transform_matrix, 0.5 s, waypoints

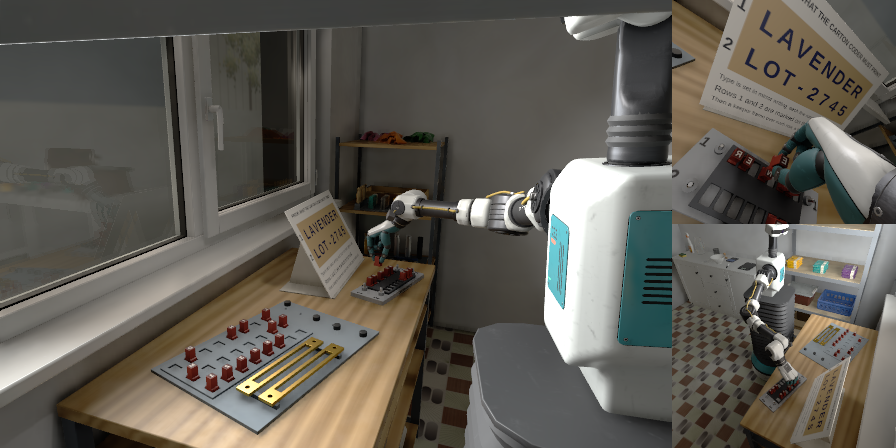R 418 -725 99, 0 1 -100, 92 -38 0, 5, tips 15 32 124, 16 59 126, 7 44 70, -10 41 61, -21 40 56. Base. Camera 254 582 544, 22 -94 -25, -97 -23 2
matrix: 0.384 0.923 0.000 0.418 0.923 -0.384 0.007 -0.725 0.006 -0.002 -1.000 0.099; gripper: 0.005; thumb: 0.015 0.032 0.124; index: 0.016 0.059 0.126; middle: 0.007 0.044 0.070; ring: -0.010 0.041 0.061; little: -0.021 0.040 0.056
base: 0.000 0.000 0.000

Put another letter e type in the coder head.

matrix: 0.385 0.923 -0.001 0.400 0.923 -0.385 0.005 -0.752 0.004 -0.003 -1.000 0.081; gripper: 0.000; thumb: 0.015 0.036 0.123; index: 0.016 0.055 0.124; middle: 0.007 0.043 0.070
